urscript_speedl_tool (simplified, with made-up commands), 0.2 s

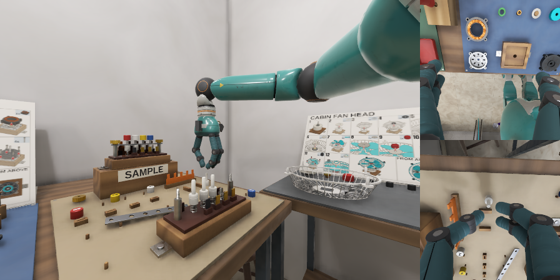R -11 86 504, 0 100 -1, 78 -1 -62, 15, tips 0 -17 145, 12 16 147, -12 16 146. L -434 -113 -68, 0 100 0, 70 0 72, 126, tips 0 75 145, 12 -74 147, -12 -74 147. Base. Head -46 1. Camera 158, 0 2 100, 100 0 0

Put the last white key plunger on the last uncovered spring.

right: speedl(in_tool([0.010, -0.012, 0.048, 0.00, 0.00, 0.00]), a=5)
right: rq_move(224)
right: set_thumb([0.000, 0.000, 0.000])
right: set_index([0.000, 0.000, 0.000])
right: set_middle([0.000, 0.000, 0.000])
left: speedl(in_tool([0.000, 0.000, 0.000, 0.00, 0.00, 0.00]), a=5)
left: rq_move(0)
left: set_thumb([0.000, 0.000, 0.000])
left: set_index([0.000, 0.000, 0.000])
left: set_middle([0.000, 0.000, 0.000])
set_base([0.000, 0.000, 0.00])
set_head([0.00, 0.00])
